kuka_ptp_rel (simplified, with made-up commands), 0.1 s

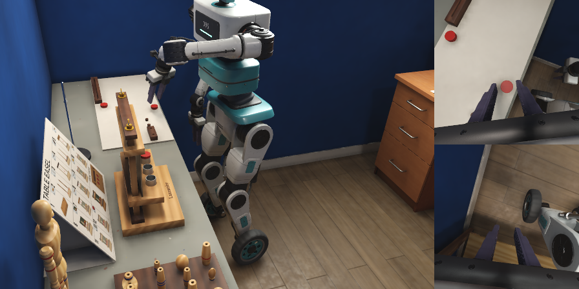R joints -40 26 -16 76 -163 31 14, 20 -341 467, 0 0 -100, 0 100 0, 36. L joints 89 -11 -111 98 -111 53 -132, 308 -196 862, 12 -35 -93, -94 -34 0, 45. Torso joints 397. Base. Camera 906 1456 1728, -42 -73 -54, -88 48 3

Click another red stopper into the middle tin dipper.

L: PTP_REL {A1 -0.72, A2 -0.09, A3 -0.75, A4 -0.53, A5 -0.72, A6 -0.56, A7 0.05}
